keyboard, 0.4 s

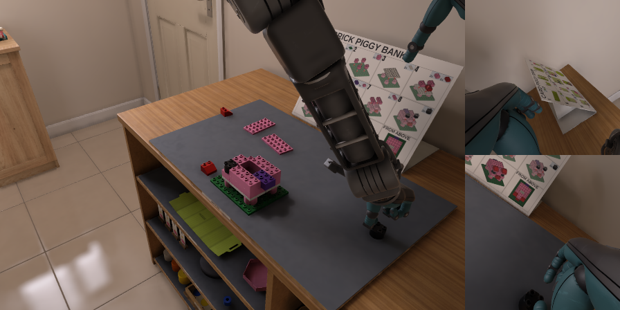R 306 562 551, 4 100 2, 81 -4 58, 15, tips 17 26 106, 17 69 108, 6 43 75, -10 40 66. L 313 207 515, 0 100 0, -60 0 80, 96, tips 15 12 123, 21 -106 124, 4 -106 125, -13 -107 122. Base. Camera 614, -1 58 82, 100 1 0

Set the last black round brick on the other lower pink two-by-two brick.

R> d3 f18 s2 e1 x3 thumb 0 2 0 index 0 -3 0 middle 0 0 -1 ring 0 0 -2
